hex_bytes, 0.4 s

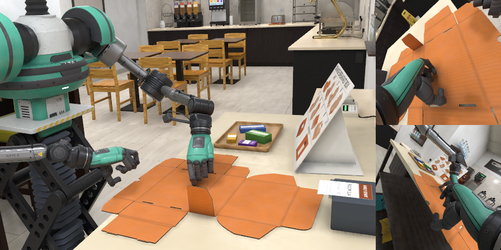R -197 465 1081, 46 86 22, 78 -51 36, 27, tips 16 18 106, 16 76 108, 6 44 75, -10 41 66, -21 39 60. L 0 496 1090, 3 100 9, 14 -10 98, 27, tips 16 -18 106, 17 -75 106, 6 -44 75, -10 -40 66, -22 -39 60. Base. Camera 495, -2 28 96, 100 5 0

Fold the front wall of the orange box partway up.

7E77FA80B800800800B8D800800800800800800800800800800800800800800800800800800800800800A178008008007FF80E808800800800800800800800800800800800800
